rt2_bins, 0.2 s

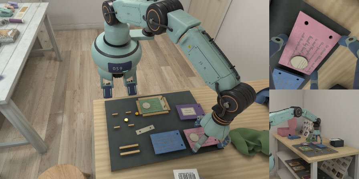R 611 257 30, -1 -1 -100, 100 0 -1, 107, tips 0 -64 147, 51 31 147, -52 31 147. Base. Camera 848 -93 615, -68 16 -72, 19 98 4

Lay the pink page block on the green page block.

0 128 128 128 128 128 128 84 128 131 128 122 124 128 134 124 128 128 128 128
